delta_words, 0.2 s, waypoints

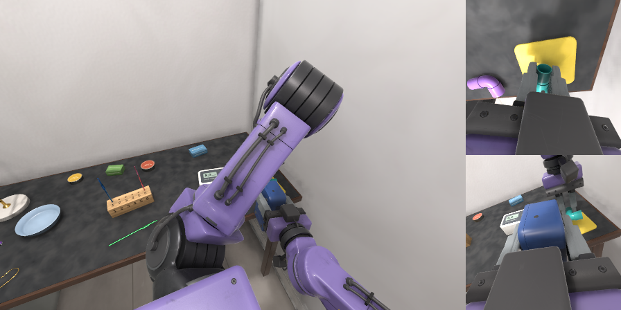R 104 429 346, -22 16 96, 97 11 20, 54. L 126 537 529, 6 100 -8, 99 -5 11, 21. Camera 586, 0 63 78, 100 0 0

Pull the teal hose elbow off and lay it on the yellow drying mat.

R right 10 up 2 near 4 tipnear 8 cw 7 tipleft 21 close 10 L down 28 cw 1 close 20
